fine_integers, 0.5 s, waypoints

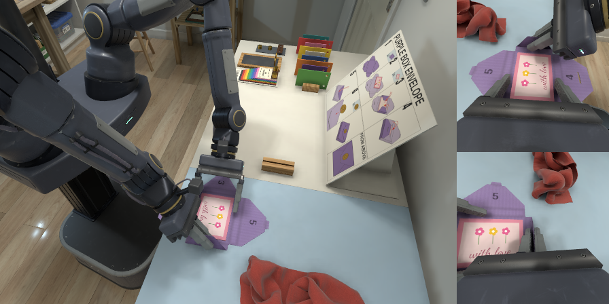R 559 -156 21, 68 -5 -74, 24 -93 29, 7. L 528 -57 16, 19 -75 -63, -97 -24 0, 94. Base. Camera 715 -389 650, -28 60 -75, 90 43 1
55880,-15634,2056,27230,5005,10451,668,52772,-5740,1603,19237,-14986,9187,9428,0,0,0

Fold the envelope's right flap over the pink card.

55920,-15962,2686,28950,4254,10779,832,52596,-5650,675,19420,-15082,9005,9428,2,5,2
